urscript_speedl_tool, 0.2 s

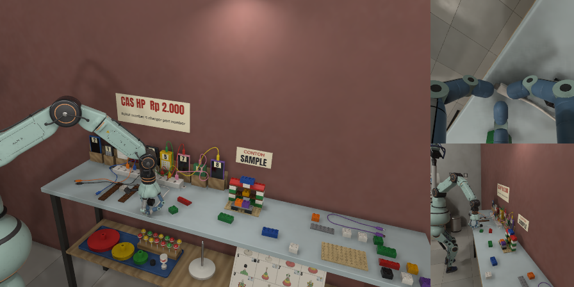R -255 817 1123, 0 100 -3, 28 3 96, 19, tips 0 -20 133, 15 6 131, -15 7 131. Base. Camera 829, 1 39 92, 100 -4 0

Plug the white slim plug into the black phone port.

speedl(in_tool([-0.001, 0.012, -0.001, -0.25, 0.01, 0.18]), a=5)
rq_move(216)
set_thumb([0.000, 0.000, 0.000])
set_index([0.001, 0.006, 0.003])
set_middle([-0.005, 0.005, 0.004])
set_base([0.000, 0.000, 0.00])
